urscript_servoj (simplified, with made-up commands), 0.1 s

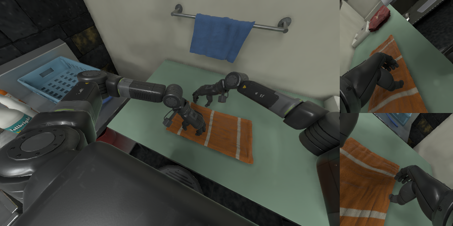R joints 81 14 -94 67 -74 49 139, 522 56 60, 0 0 -100, 9 100 0, 50, tips 15 14 124, 21 79 125, 4 79 125, -12 80 122, -27 82 109. L joints 68 45 -86 120 77 -51 -14, 331 47 60, 0 0 -100, -5 100 0, 44, tips 15 -17 124, 21 -76 125, 4 -77 125, -12 -77 122, -27 -79 109. Torso joints 298. Base. Head 26 54. Camera 76 33 576, 49 25 -83, 43 -90 -2
right: servoj([1.4111, 0.2390, -1.6410, 1.1737, -1.2901, 0.8533, 2.4264])
right: rq_move(123)
right: set_thumb([0.015, 0.014, 0.124])
right: set_index([0.021, 0.079, 0.125])
right: set_middle([0.004, 0.079, 0.125])
right: set_ring([-0.012, 0.080, 0.122])
right: set_little([-0.027, 0.082, 0.109])
left: servoj([1.1851, 0.7799, -1.5033, 2.1012, 1.3488, -0.8908, -0.2528])
left: rq_move(138)
left: set_thumb([0.015, -0.017, 0.124])
left: set_index([0.021, -0.076, 0.125])
left: set_middle([0.004, -0.077, 0.125])
left: set_ring([-0.012, -0.077, 0.122])
left: set_little([-0.027, -0.079, 0.109])
set_torso([0.298])
set_base([0.000, 0.000, 0.0000])
set_head([0.4492, 0.9492])

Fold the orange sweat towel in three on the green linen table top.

right: servoj([1.3985, 0.2377, -1.6386, 1.1611, -1.2855, 0.8559, 2.4015])
right: rq_move(137)
right: set_thumb([0.015, 0.018, 0.124])
right: set_index([0.021, 0.077, 0.125])
right: set_middle([0.004, 0.078, 0.125])
right: set_ring([-0.012, 0.077, 0.122])
right: set_little([-0.027, 0.079, 0.109])
left: servoj([1.1694, 0.7730, -1.5078, 2.0937, 1.3312, -0.8741, -0.2541])
left: rq_move(154)
left: set_thumb([0.015, -0.022, 0.124])
left: set_index([0.021, -0.073, 0.125])
left: set_middle([0.004, -0.076, 0.125])
left: set_ring([-0.012, -0.075, 0.122])
left: set_little([-0.027, -0.077, 0.109])
